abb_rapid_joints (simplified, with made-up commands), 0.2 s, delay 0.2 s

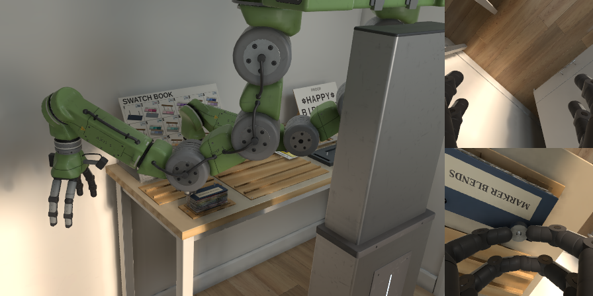R joints -43 15 23 64 138 121 64, 448 139 49, 6 3 -100, -45 89 0, 13, tips 18 -14 130, 18 15 130, -18 6 130, -18 -4 130. L joints 46 1 44 73 107 163 17, 381 509 144, 0 0 -100, -72 69 0, 126, tips 18 72 147, 18 -72 147, -18 -71 147, -18 71 147. Torso joints 766. Base. Camera -583 791 711, 74 -55 -39, -59 -81 4
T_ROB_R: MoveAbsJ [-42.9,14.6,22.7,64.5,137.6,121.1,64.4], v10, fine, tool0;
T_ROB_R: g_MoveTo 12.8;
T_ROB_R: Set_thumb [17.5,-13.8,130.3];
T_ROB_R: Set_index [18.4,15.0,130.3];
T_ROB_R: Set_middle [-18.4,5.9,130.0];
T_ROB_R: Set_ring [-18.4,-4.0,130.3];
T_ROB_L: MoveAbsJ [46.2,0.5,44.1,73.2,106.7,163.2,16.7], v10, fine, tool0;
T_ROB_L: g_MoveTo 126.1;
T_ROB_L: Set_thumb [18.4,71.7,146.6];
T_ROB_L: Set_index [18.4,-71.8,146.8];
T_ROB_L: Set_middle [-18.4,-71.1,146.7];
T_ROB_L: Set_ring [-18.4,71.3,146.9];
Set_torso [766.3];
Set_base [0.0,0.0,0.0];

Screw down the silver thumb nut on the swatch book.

T_ROB_R: MoveAbsJ [-42.9,14.5,22.9,64.4,137.6,121.1,62.7], v10, fine, tool0;
T_ROB_R: g_MoveTo 0.0;
T_ROB_R: Set_thumb [18.3,0.6,121.8];
T_ROB_R: Set_index [17.9,-6.1,117.3];
T_ROB_R: Set_middle [-18.4,-14.7,115.9];
T_ROB_R: Set_ring [-18.4,16.8,115.2];
T_ROB_L: MoveAbsJ [46.2,0.5,44.2,73.2,106.6,163.3,16.7], v10, fine, tool0;
T_ROB_L: Set_thumb [18.4,71.7,146.7];
T_ROB_L: Set_index [18.4,-71.7,146.9];
T_ROB_L: Set_middle [-18.4,-70.8,146.8];
T_ROB_L: Set_ring [-18.4,71.2,147.0];
Set_base [0.0,0.1,0.0];
